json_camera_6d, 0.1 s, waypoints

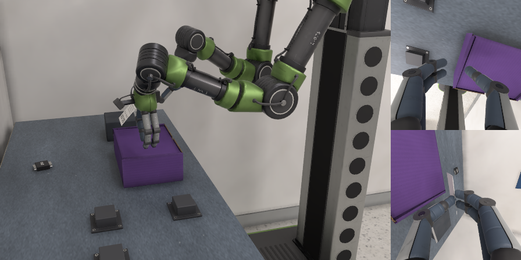R -164 -108 1369, -82 57 -3, -50 -75 -44, 0, tips 0 -8 144, 12 5 146, -12 5 146. L -134 25 1169, 0 93 36, -44 -32 84, 34, tips 0 26 146, 12 -25 147, -12 -25 147. Base. Camera 594, 0 -93 -36
{"right": {"position": [-0.164, -0.108, 1.369], "rotation": [0.271, 0.346, -0.898, -0.500, -0.747, -0.438], "gripper": 0.000, "thumb": [0.000, -0.008, 0.144], "index": [0.012, 0.005, 0.146], "middle": [-0.012, 0.005, 0.146]}, "left": {"position": [-0.134, 0.025, 1.169], "rotation": [-0.900, 0.159, -0.407, -0.437, -0.320, 0.841], "gripper": 0.034, "thumb": [0.000, 0.026, 0.146], "index": [0.012, -0.025, 0.147], "middle": [-0.012, -0.025, 0.147]}, "base": [0.000, 0.000, 0.000]}

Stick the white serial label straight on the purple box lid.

{"right": {"position": [-0.155, -0.073, 1.296], "rotation": [0.280, 0.343, -0.897, -0.535, -0.720, -0.442], "gripper": 0.000, "thumb": [0.000, -0.004, 0.142], "index": [0.012, 0.000, 0.144], "middle": [-0.012, 0.002, 0.144]}, "left": {"position": [-0.134, 0.024, 1.169], "rotation": [-0.900, 0.150, -0.410, -0.436, -0.322, 0.840], "gripper": 0.034, "thumb": [0.000, 0.026, 0.146], "index": [0.012, -0.025, 0.147], "middle": [-0.012, -0.025, 0.147]}, "base": [0.000, 0.000, 0.000]}
